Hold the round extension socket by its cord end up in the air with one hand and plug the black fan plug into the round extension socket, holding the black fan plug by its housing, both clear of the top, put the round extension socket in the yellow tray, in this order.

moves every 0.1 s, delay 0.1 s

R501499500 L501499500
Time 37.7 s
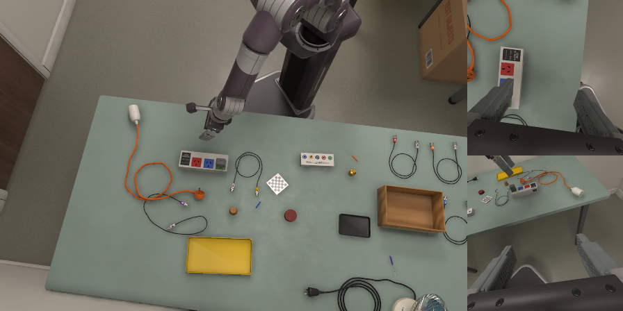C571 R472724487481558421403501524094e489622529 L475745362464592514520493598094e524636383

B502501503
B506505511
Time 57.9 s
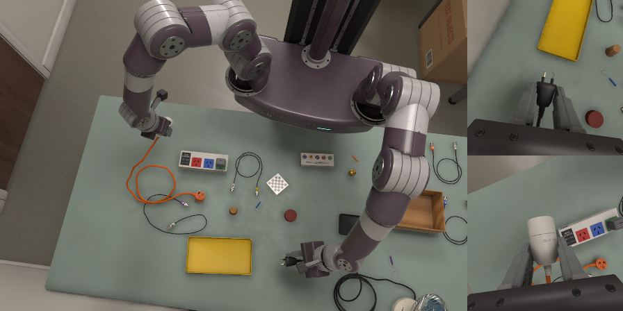C571 R441744354510598517594496466039e465627361 L542760253448586494490501599028e582655297

R529486463493518494500 L481486523502500501500
R528488463493518494500 L482486524502500501500
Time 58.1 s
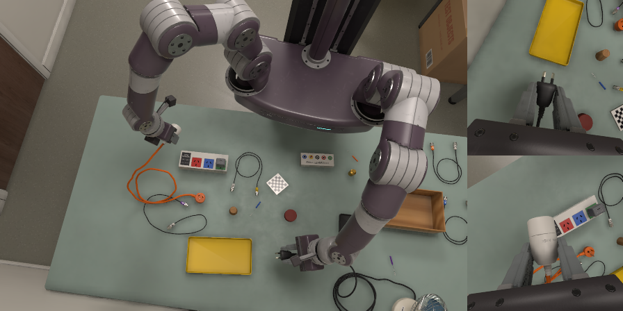C571 R447741346515598511589491455039e469625360 L537757258448585495490500600028e580652300

R528489462493518493500 L481486523502501501500
R527491461494518493500 L481486523
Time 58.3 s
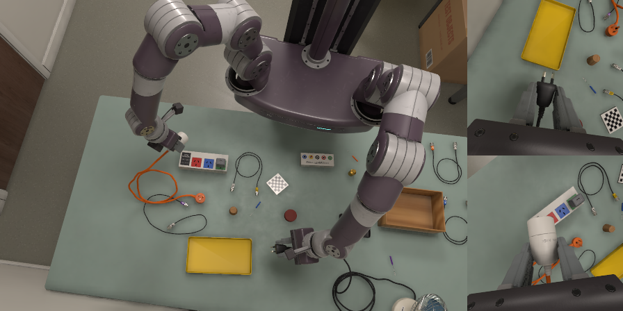C571 R453739339520598504582486444039e471624358 L533754263448585496490498599028e578649303

R524493461494517492500 L482486523502501501500
R524495460494517492500 L481486523
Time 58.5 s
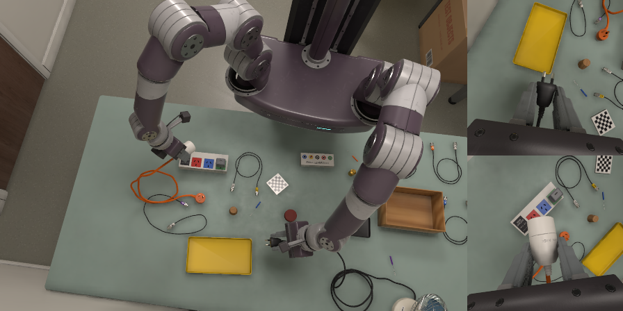C571 R458737331524597498573480435039e473623356 L529752267447585497491497600028e575646306

R522496460494517492500 L481487523502500501500
R521497458495517491500 L481486523
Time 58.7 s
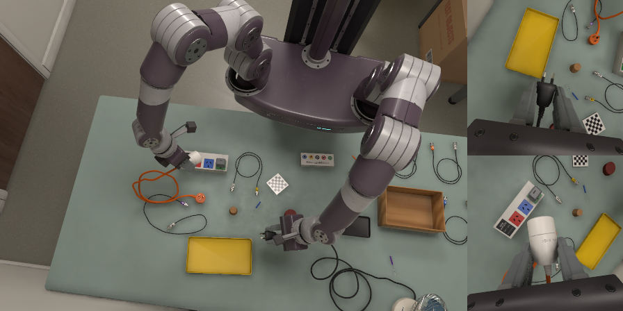C571 R463737322529595491564474427039e474624354 L525749272447585499491496600028e573643309

R520499457495517490500 L482486523502501501500
R519501457496517490500 L482487522
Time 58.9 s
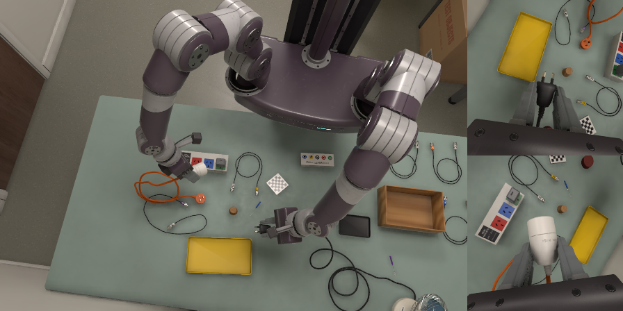C571 R467736314533593485553468421039e475625351 L521746277447584499491495599028e571641312

R518503457496517490500 L482488519501501501500
R518504457496516490500 L484490515501500501500
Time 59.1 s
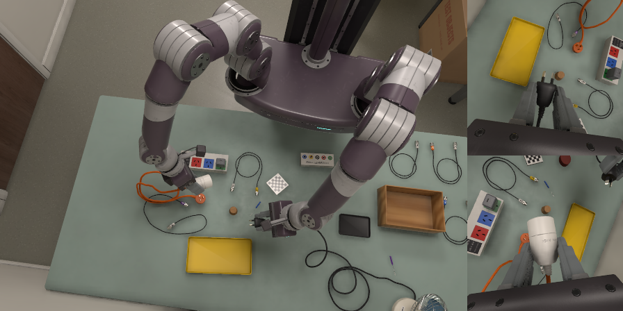C571 R471737305538590479540463416039e475628347 L516743281446584500492494599028e569638315

R518506457496516490500 L485492510501500501500
R519505463497514491500 L486495505
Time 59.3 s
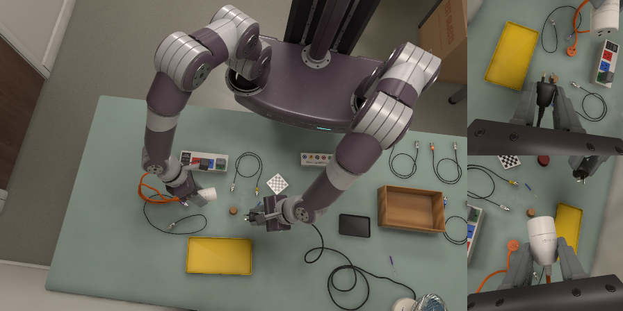C571 R475738296541587472528459413039e475631343 L513741284446584501492494599028e568637317

R520504473497510493500 L487497502
R520502486498506496500 L490498501
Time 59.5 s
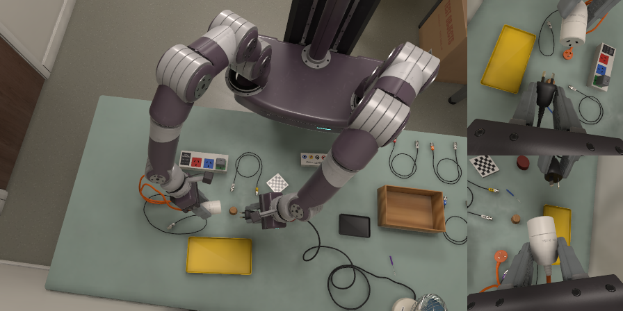C571 R478739288544583467516456411039e476634339 L509740285446584501492493599028e566637318

R517501496 L494497501
R510499501
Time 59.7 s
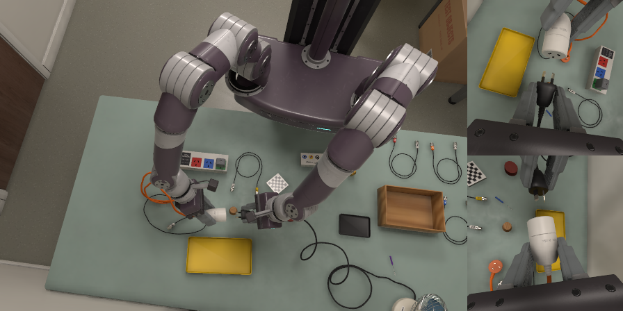C571 R482740284545581464510455411039e477635337 L507740285446584502492493599028e565637318

L500499501
hold
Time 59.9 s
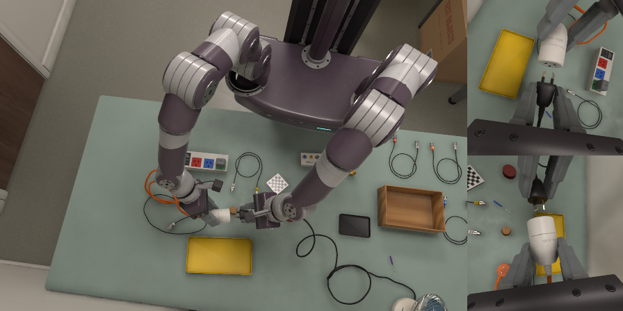C571 R485740284545581463509454411039e478635337 L506740286445584501492493599028e564637318

hold
R501499500
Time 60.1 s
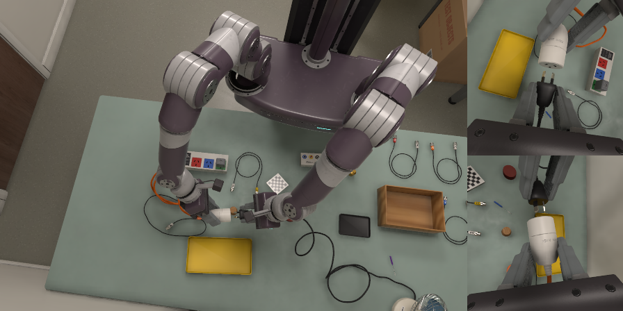C571 R485740284545581463509454411039e478635337 L506740286445584502492493599028e564637318

hold
hold
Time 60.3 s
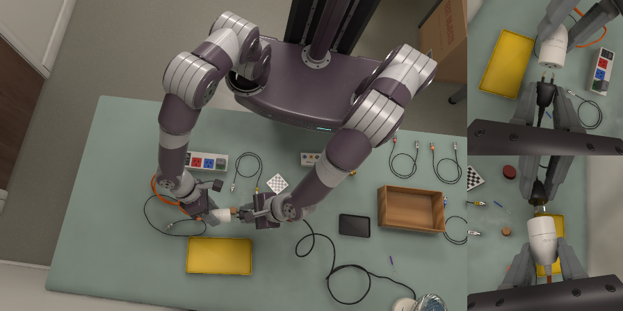C571 R485740284545581463509454411039e478635337 L506740285445584502492493599028e564637318

hold
hold
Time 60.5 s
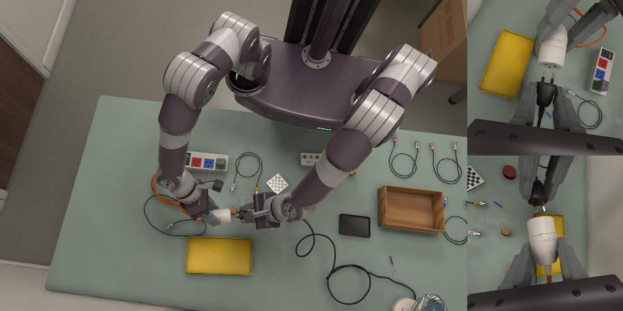C571 R485740284545581463509454411039e478635337 L506740286445584501492493599028e564637318

hold
hold
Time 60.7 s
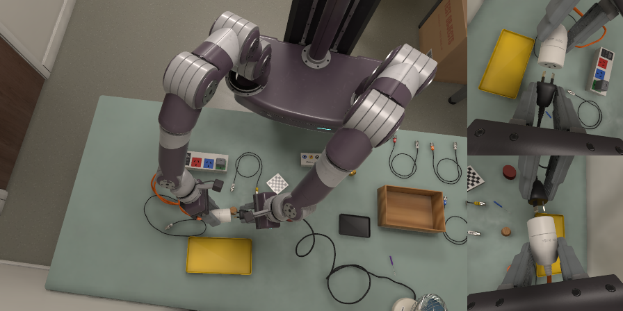C571 R485740284545581463509454411039e478635337 L506740286445584501492493599028e564637318

hold
hold
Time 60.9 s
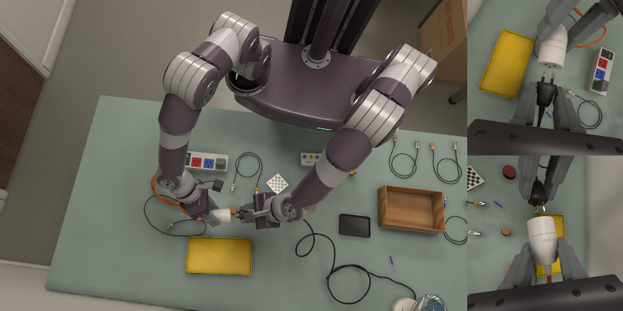C571 R485740284545581463509454411039e478635337 L506740285445584502492493599028e564637318

hold
hold
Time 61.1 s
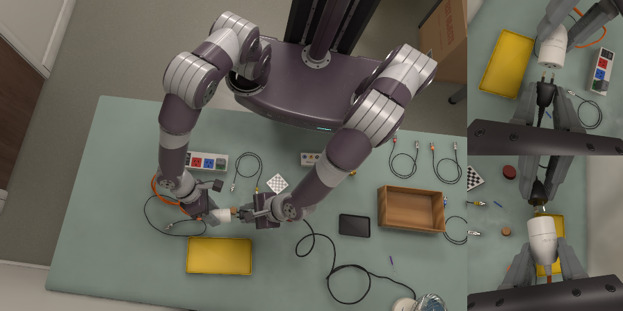C571 R485740284545581463509454411039e478635337 L506740286445584502492493599028e564637318

hold
hold
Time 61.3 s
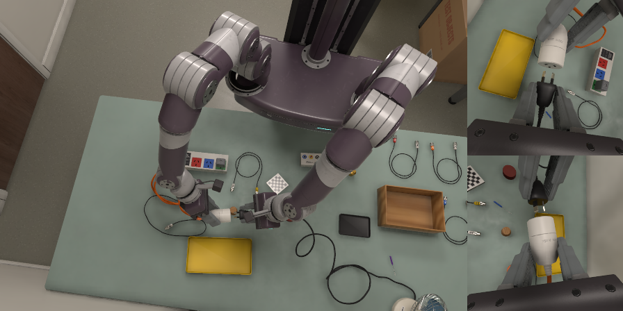C571 R485740284545581463509454411039e478635337 L506740286445584502492493599028e564637318

hold
hold
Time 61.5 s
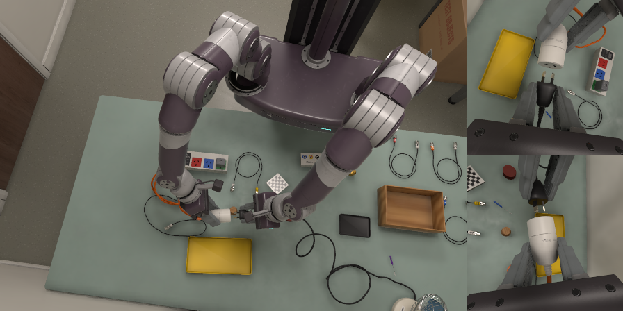C571 R485740284545581463509454411039e478635337 L506740286445584502492493599028e564637318

hold
hold
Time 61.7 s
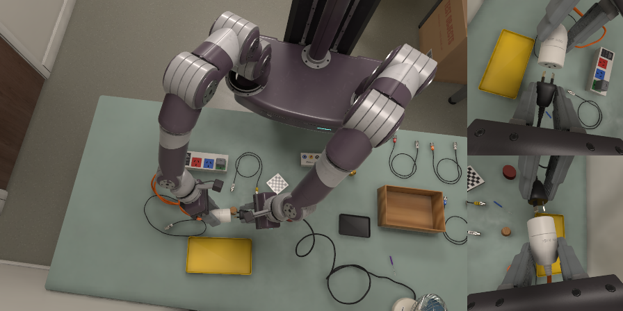C571 R485740284545581463509454411039e478635337 L506740286445584502492493599028e564637318

hold
hold
